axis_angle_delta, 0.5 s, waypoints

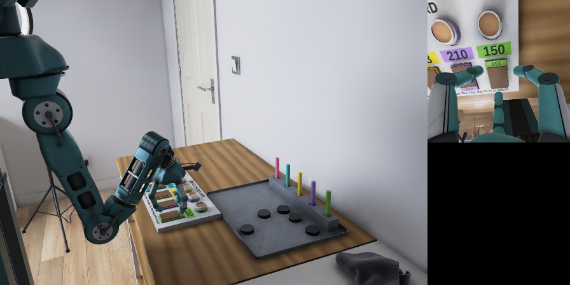R 376 85 60, 2 1 -100, -59 -81 -2, 64, tips 0 -41 152, 34 20 152, -34 20 152. Base. Camera 170 -941 618, 31 89 -32, 94 -34 -6

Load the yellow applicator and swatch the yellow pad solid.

position: 17.4 -3.6 6.9; rotation: 0.24 -0.21 -0.95 17.7; gripper: 6.7; thumb: 0.0 0.0 0.0; index: 0.2 0.1 0.0; middle: -0.2 0.1 0.0
